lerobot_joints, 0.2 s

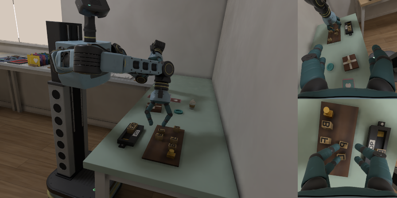R joints 104 37 -107 92 -95 96 41, 525 -236 71, 7 -37 -93, -98 -22 1, 34, tips 19 -25 131, 19 25 131, -19 26 131, -19 -26 131. L joints 35 36 -9 128 -86 91 -126, 396 82 208, 12 -82 -56, -97 3 -26, 112, tips 19 66 131, 19 -66 131, -19 -66 131, -19 66 131. Torso joints 577. Camera 680 -917 428, -27 90 -35, 95 31 8
{"right_j1.pos": 104.4, "right_j2.pos": 36.8, "right_j3.pos": -107.0, "right_j4.pos": 92.0, "right_j5.pos": -95.3, "right_j6.pos": 96.0, "right_j7.pos": 40.6, "right_grip.pos": 31, "right_thumb_x.pos": 18.6, "right_thumb_y.pos": -25.2, "right_thumb_z.pos": 130.9, "right_index_x.pos": 18.6, "right_index_y.pos": 25.2, "right_index_z.pos": 131.3, "right_middle_x.pos": -18.6, "right_middle_y.pos": 25.9, "right_middle_z.pos": 131.1, "right_ring_x.pos": -18.6, "right_ring_y.pos": -25.9, "right_ring_z.pos": 131.2, "left_j1.pos": 35.0, "left_j2.pos": 36.0, "left_j3.pos": -9.4, "left_j4.pos": 128.5, "left_j5.pos": -85.8, "left_j6.pos": 90.9, "left_j7.pos": -126.4, "left_grip.pos": 100, "left_thumb_x.pos": 18.6, "left_thumb_y.pos": 66.1, "left_thumb_z.pos": 131.0, "left_index_x.pos": 18.6, "left_index_y.pos": -66.2, "left_index_z.pos": 131.0, "left_middle_x.pos": -18.6, "left_middle_y.pos": -66.2, "left_middle_z.pos": 131.0, "left_ring_x.pos": -18.6, "left_ring_y.pos": 66.2, "left_ring_z.pos": 131.0, "t1.pos": 577.5}

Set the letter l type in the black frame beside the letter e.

{"right_j1.pos": 103.0, "right_j2.pos": 33.8, "right_j3.pos": -107.0, "right_j4.pos": 87.3, "right_j5.pos": -96.6, "right_j6.pos": 94.1, "right_j7.pos": 37.7, "right_grip.pos": 31, "right_thumb_x.pos": 18.6, "right_thumb_y.pos": -24.6, "right_thumb_z.pos": 131.1, "right_index_x.pos": 18.6, "right_index_y.pos": 25.4, "right_index_z.pos": 131.3, "right_middle_x.pos": -18.6, "right_middle_y.pos": 26.2, "right_middle_z.pos": 130.7, "right_ring_x.pos": -18.6, "right_ring_y.pos": -25.6, "right_ring_z.pos": 131.2, "left_j1.pos": 34.9, "left_j2.pos": 35.9, "left_j3.pos": -9.3, "left_j4.pos": 128.5, "left_j5.pos": -85.7, "left_j6.pos": 90.9, "left_j7.pos": -126.4, "left_grip.pos": 100, "left_thumb_x.pos": 18.6, "left_thumb_y.pos": 66.1, "left_thumb_z.pos": 131.0, "left_index_x.pos": 18.6, "left_index_y.pos": -66.2, "left_index_z.pos": 131.0, "left_middle_x.pos": -18.6, "left_middle_y.pos": -66.2, "left_middle_z.pos": 131.0, "left_ring_x.pos": -18.6, "left_ring_y.pos": 66.2, "left_ring_z.pos": 131.0, "t1.pos": 577.5}
